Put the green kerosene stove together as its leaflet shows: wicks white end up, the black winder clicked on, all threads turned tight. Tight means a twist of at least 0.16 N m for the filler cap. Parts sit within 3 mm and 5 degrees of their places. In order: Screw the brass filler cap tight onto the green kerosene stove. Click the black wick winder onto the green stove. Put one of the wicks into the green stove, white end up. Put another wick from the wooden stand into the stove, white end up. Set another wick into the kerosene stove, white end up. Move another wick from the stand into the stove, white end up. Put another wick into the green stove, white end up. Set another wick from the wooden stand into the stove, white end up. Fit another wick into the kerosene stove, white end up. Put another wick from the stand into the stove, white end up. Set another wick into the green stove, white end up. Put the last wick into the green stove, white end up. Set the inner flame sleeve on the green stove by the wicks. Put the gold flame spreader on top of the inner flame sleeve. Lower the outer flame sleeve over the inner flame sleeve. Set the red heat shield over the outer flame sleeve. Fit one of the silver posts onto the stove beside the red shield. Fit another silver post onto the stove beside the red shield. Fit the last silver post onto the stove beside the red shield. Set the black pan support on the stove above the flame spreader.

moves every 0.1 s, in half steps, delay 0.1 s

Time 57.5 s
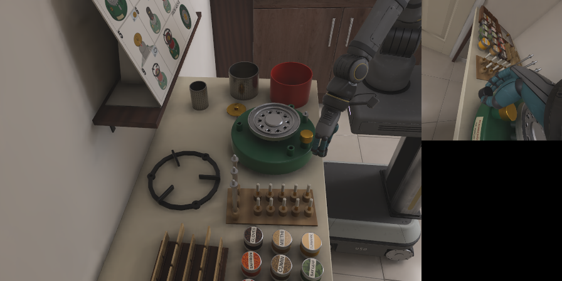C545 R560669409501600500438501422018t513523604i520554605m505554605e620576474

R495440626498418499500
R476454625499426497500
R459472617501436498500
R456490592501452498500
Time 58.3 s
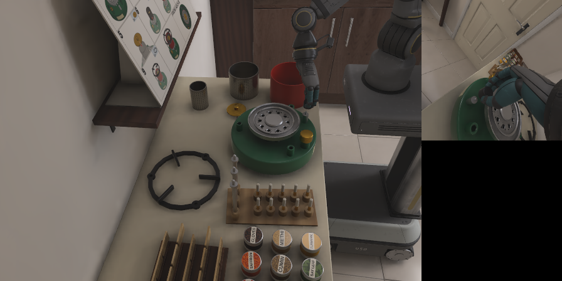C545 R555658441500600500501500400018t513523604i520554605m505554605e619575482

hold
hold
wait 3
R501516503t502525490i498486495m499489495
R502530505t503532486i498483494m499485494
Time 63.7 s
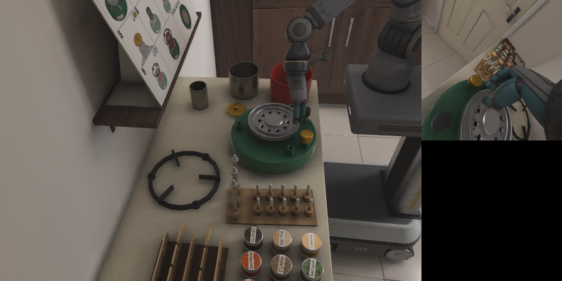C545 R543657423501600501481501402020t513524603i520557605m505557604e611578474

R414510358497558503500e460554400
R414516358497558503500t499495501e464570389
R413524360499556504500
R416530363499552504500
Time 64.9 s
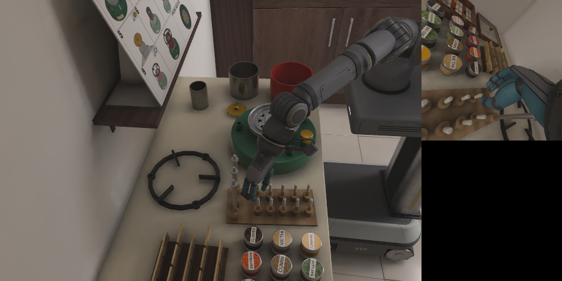C545 R513671374501600500424501434024t513521604i520558606m505558605e594612438

hold
R499518502499500502500t500505500i500494500m500495500
R499536502
R499544502i500494500m500495500
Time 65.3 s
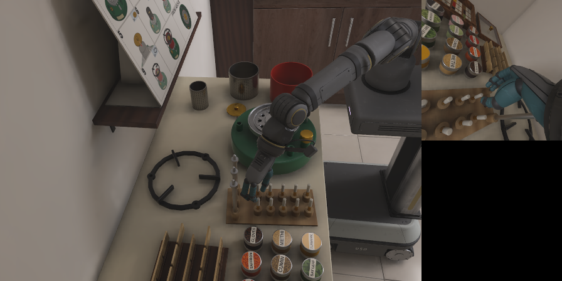C545 R513672374500600500424500435020t513523604i520555606m505556605e594612438

R499538502t500504500i500494500m500495500
Ri500494500m500495500
R499510502t500504500i500494500m500495500
Rt500504500i500493499m500495500
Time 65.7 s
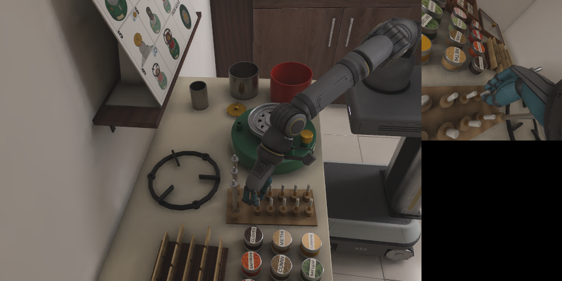C545 R513678374500600500424500435009t513527604i520548606m505550605e594614437

Rt500504500m500495500
Rt500499500i500498500m500494500
Rt500502499i500498499m500499499
Rt500503499
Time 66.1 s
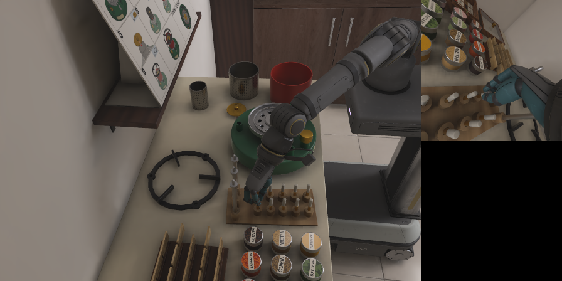C545 R513678374500600500424500435002t513529605i520543606m505544606e594615437

Rt500505499i500498499m500500499
Ri500499500
hold
Rm500497499
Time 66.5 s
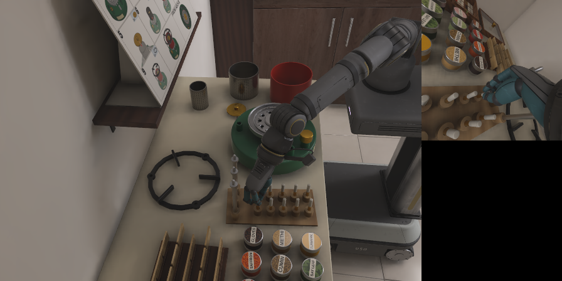C545 R513678374500600500424500435001t513531604i520542605m505546605e594615437

hold
R501488503
R501470503
R501442509
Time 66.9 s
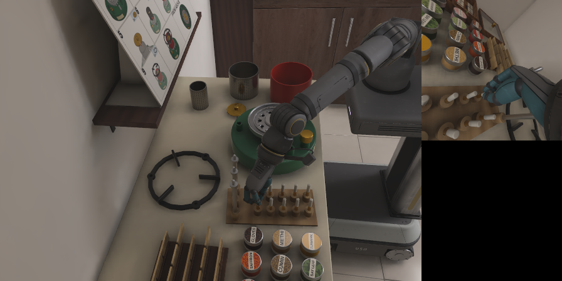C545 R513677374500600500424500435000t513531604i520542605m506545606e594614437

R502412518
R509394546
R520388580e545404540
R532396612e560388558
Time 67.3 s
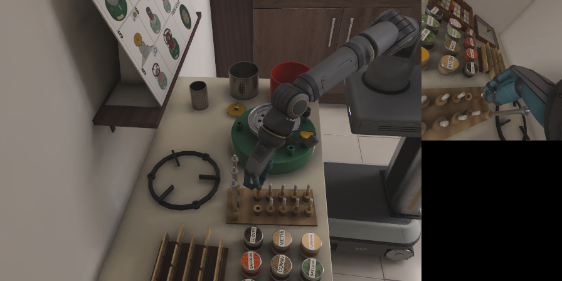C545 R514664378499600500424499435000t513531604i520542605m506545605e596608440

R544412635e568384576
R555430646e570392594
R563446653e572402607
R572460654e572416618
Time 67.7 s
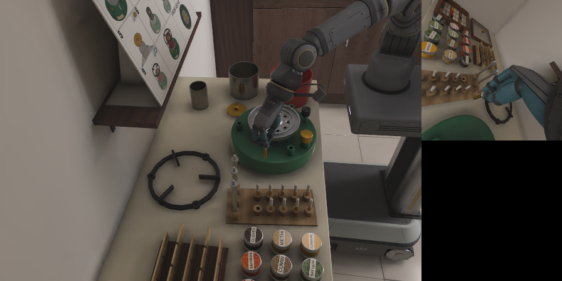C545 R521649399499600499424499435000t513531604i520542605m506545605e606589451

R579474652
R581494640
R577514622
R561530590
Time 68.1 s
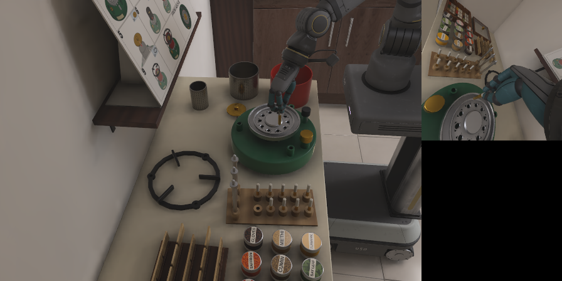C545 R533645423499600499424498435000t513531604i520542605m506545605e618576472

R539538557
R519532528
R507520511
hold
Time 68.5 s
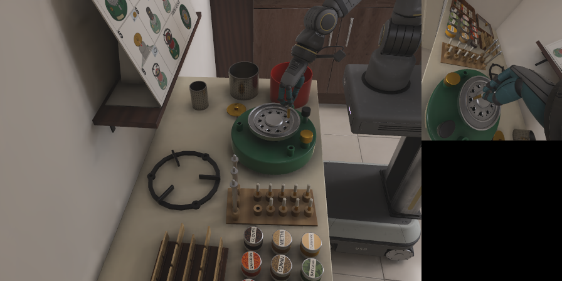C545 R540651432499600500424499434000t513531604i520542605m506545605e623574484

hold
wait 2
R497506501
R496514501
R496522501
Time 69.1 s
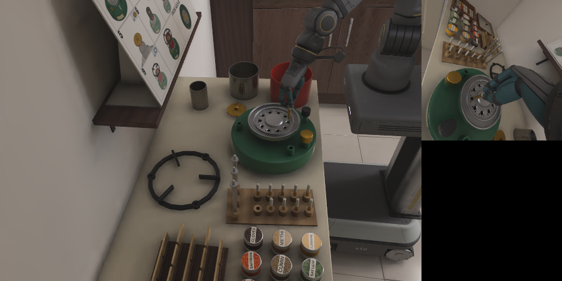C545 R540651432500600500424500434000t513531604i520542605m506545605e623574484

R497526501
R502534501
R502540501
R502542501
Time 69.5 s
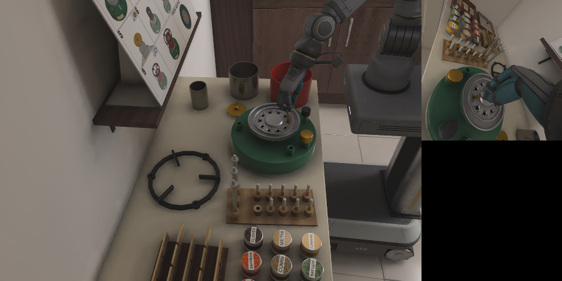C545 R540656432500600500424500434000t513531604i520542605m506545605e622574481

R501540503
R503534503
R501524503
R501514503
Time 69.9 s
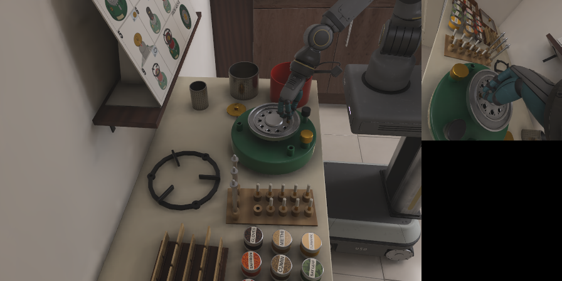C545 R540662432500600500424500435000t513531604i520542605m506545605e620575478

hold
hold
hold
R499498502t500502500m500498500
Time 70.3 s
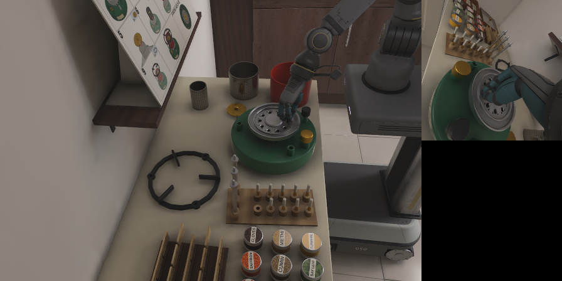C545 R540664432500600500424500434000t513531604i520542605m506545605e620575477

R500496500t500501500m500499500
R500486500t500499500i500501500m500501500
R500476500t500499500i500502500
R497468501t500498500i500503500m500502500
R495464496t500497500i500503500m500503500
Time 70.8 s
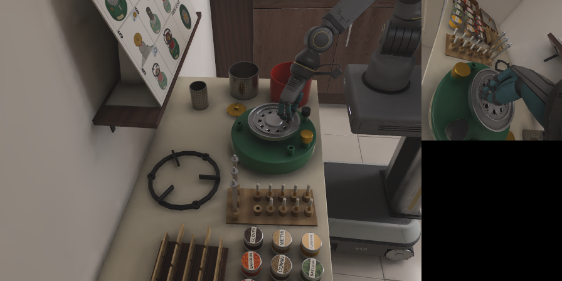C545 R541663432500600500425500434002t513529605i520542605m506546606e620575478

R482464472t500494500i500507500m500507500
R467468445t500491499i500513500m500511499
R448480409t500493500e472524409
R434494384t500497500i500508500m500505500e458540382
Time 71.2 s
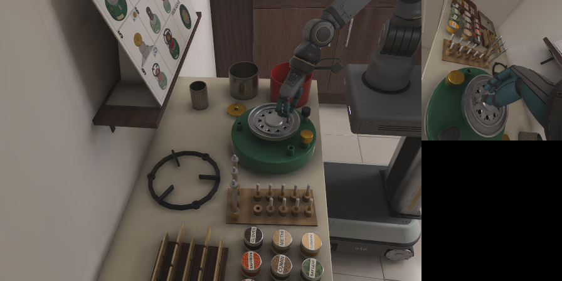C545 R538657429500600500424500434015t513524605i520550605m506553606e620575477

R425508366e447558372
R422518363e440574378
R422530363
R426542371
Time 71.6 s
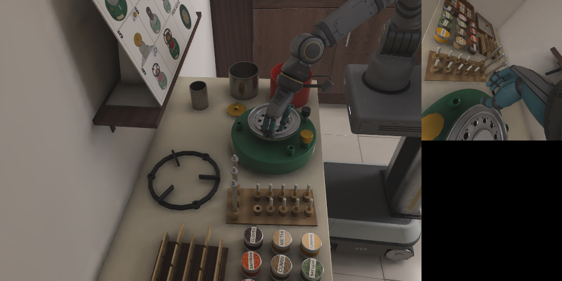C545 R527657408500600501424501435024t513521604i520558605m506558605e612583457

R439554388497498501500
R451562414
R469558446
R481546472
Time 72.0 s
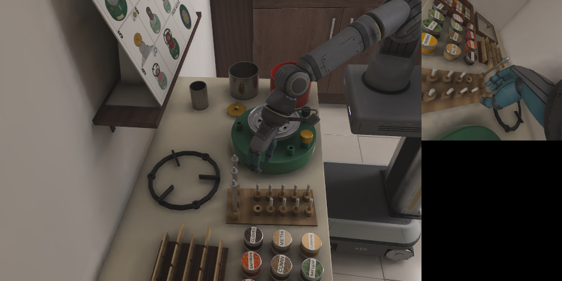C545 R516665389501600501425501434024t513521605i520558605m506558605e601599443

R491526490
hold
R499502502
hold
